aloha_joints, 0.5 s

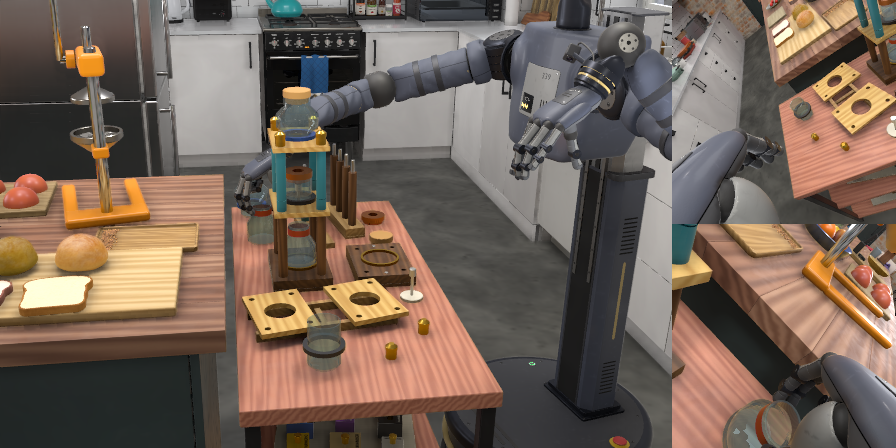R joints 70 30 -75 69 -132 58 -137, 712 -185 83, 0 0 -100, 100 3 0, 40, tips 15 16 124, 24 70 126, 7 73 125, -10 40 66, -22 39 60. L joints -4 71 47 131 81 -102 26, 367 410 321, 0 0 -100, -100 0 0, 96, tips 15 12 123, 21 -106 124, 4 -106 125, -13 -107 122, -28 -104 102. Torso joints 652. Base. Camera 1113 1462 699, -31 -88 -36, -94 33 0
[-0.074, 1.231, 0.819, 2.283, 1.422, -1.787, 0.457, 1.00, 0.015, 0.012, 0.123, 0.021, -0.106, 0.124, 0.004, -0.106, 0.125, -0.013, -0.107, 0.122, -0.028, -0.104, 0.102, 1.219, 0.525, -1.312, 1.203, -2.303, 1.021, -2.396, 0.42, 0.015, 0.016, 0.124, 0.024, 0.070, 0.126, 0.007, 0.073, 0.125, -0.010, 0.040, 0.066, -0.022, 0.039, 0.060, 0.652, 0.000, 0.000, 0.000]

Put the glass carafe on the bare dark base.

[-0.074, 1.228, 0.822, 2.284, 1.422, -1.790, 0.455, 1.00, 0.015, 0.012, 0.123, 0.021, -0.106, 0.124, 0.004, -0.106, 0.125, -0.013, -0.107, 0.122, -0.028, -0.104, 0.102, 1.272, 0.546, -1.301, 1.270, -2.275, 1.098, -2.385, 0.24, 0.016, 0.029, 0.122, 0.023, 0.066, 0.124, 0.006, 0.068, 0.124, -0.010, 0.040, 0.060, -0.020, 0.039, 0.055, 0.653, 0.000, 0.000, 0.000]
